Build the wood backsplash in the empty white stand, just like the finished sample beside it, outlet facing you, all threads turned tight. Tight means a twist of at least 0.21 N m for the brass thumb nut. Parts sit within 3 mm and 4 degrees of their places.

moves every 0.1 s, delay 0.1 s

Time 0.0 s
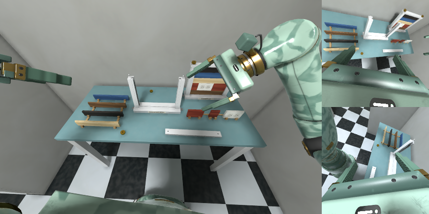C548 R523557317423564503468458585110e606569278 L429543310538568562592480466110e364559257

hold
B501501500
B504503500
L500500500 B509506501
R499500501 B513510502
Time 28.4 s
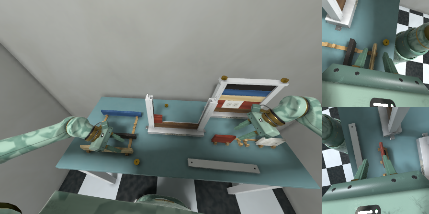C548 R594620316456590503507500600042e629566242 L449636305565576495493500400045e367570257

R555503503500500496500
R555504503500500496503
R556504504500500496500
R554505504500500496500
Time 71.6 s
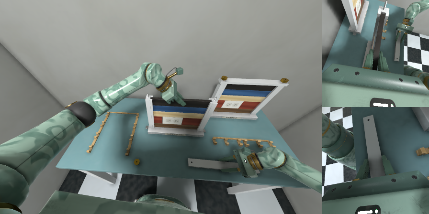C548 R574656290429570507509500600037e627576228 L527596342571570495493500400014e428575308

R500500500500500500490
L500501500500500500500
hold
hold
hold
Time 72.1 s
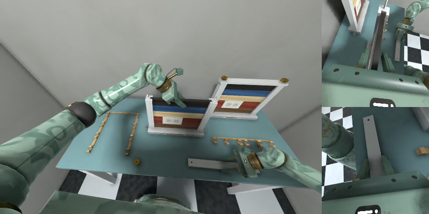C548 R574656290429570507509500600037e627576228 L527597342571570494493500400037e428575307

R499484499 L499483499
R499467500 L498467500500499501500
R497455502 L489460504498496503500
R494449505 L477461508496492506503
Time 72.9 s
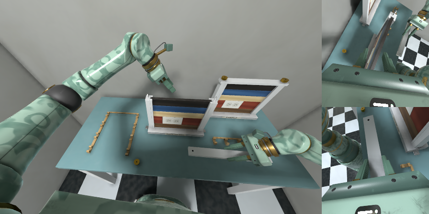C548 R567622296429570506509500600037e633561228 L506577350558582502520488403042e418558311

R474461525 L447495519493480512503
R472465527 L447495520494480512505
R470467528 L448495520495479511500
R469467529500499501500 L448494519496479511500
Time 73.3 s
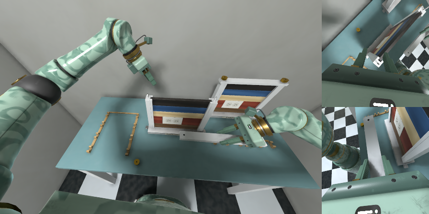C548 R555606307429570506508500600037e629568240 L482575359541591509551485415047e408549309

R470467530 L447494519497479511500
R470467530 L447494519498478510504
R470468529 L448494519499478509500e489489495
R470467529 L450493518500479509500
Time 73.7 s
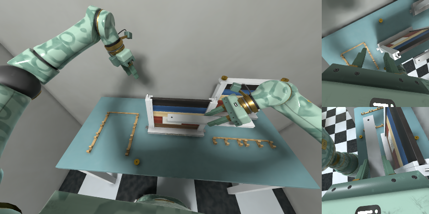C548 R541592321429570505507501600037e620570259 L459573368522596516578492438051e401543307

R470467529 L459494515500483508500
R470468528 L471496510501488505500
R470468528501500500500 L486498505501493503500
R471469529 L496499501
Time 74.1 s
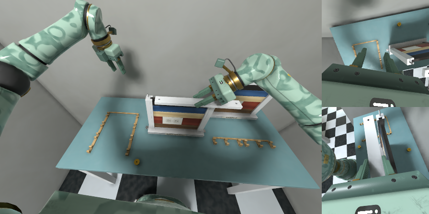C548 R528578334429570504506500600037e609565277 L446572373511597520589499454051e399539306

R472482528
R475498524500500500500
R485511515
R495519505
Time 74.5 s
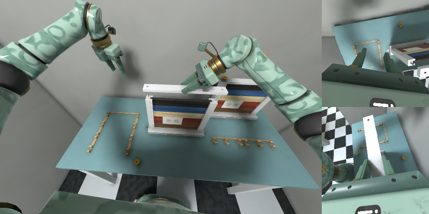C548 R517575344429571504506501600037e598562287 L446572373510597520589500455051e400539306

R501514500501500501500e499512497
hold
R500500499
hold
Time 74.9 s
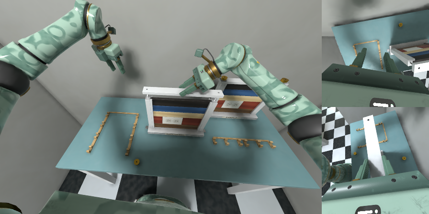C548 R517579344429570504506500600037e597565286 L446571373510597520589500454051e399539306

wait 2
L500500499
R501500498 L500500499
hold
R500499499
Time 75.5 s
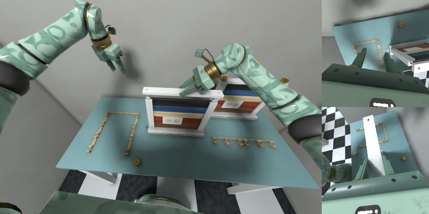C548 R517579344429570504506500600037e598565286 L446571373510597520589500454051e399539306

hold
hold
R500504499
R500509499
R500510499
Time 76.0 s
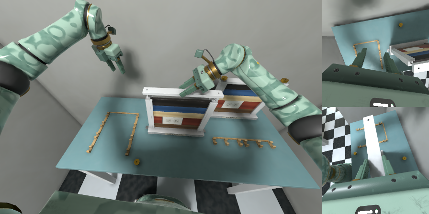C548 R517580344429570504506500600037e598566286 L446571373510597520589500454051e399539306

R500507500
R500504500
hold
hold
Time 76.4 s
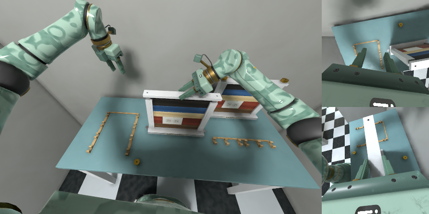C548 R517583344429570504506500600037e598567285 L446571373510597520589500454051e399539306

hold
R500503499
R500508499
R500510499
R500509500
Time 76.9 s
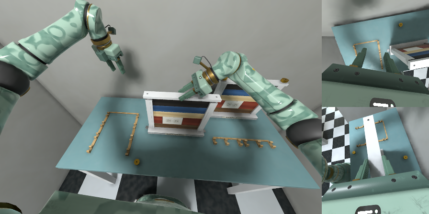C548 R517586344429570504506500600037e598568285 L446571373510597520589500454051e399539306

R500506500
R500502499
hold
hold
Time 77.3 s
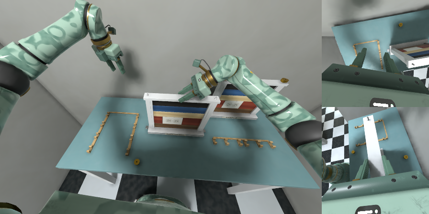C548 R517587344429570504506500600037e598569285 L446571373510597520589500454051e399539306

R500502499500500500523
hold
hold
hold
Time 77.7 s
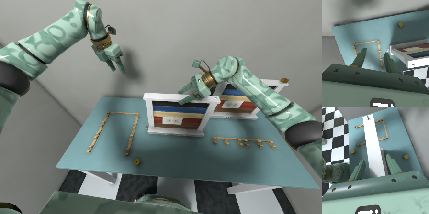C548 R517588344429570504506500600060e598569284 L446571373510597520589500454051e399539306

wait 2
R500489500
R500478500
R500471499
R500470499
